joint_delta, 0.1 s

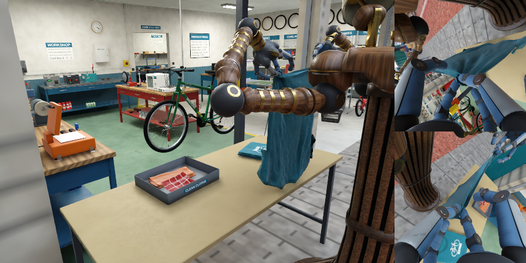R joints 82 86 -42 127 150 -90 65, 354 -248 683, -8 73 -68, 100 3 -9, 0, tips 0 -10 182, 55 0 179, 2 8 183, -55 0 178. L joints 76 90 -44 133 147 -79 7, 352 163 680, -9 -73 -68, -46 64 -62, 0, tips 0 8 179, 55 0 179, 0 -12 179, -54 0 179. Torso joints 423. Base. Camera -354 1295 789, 72 -63 -29, -66 -75 -3

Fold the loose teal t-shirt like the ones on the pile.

R489483463507448497482500t500536473i500500500m498448459r500500500 L495490457506450500484501t500471478i501500501m500541466r499500501 B500500500
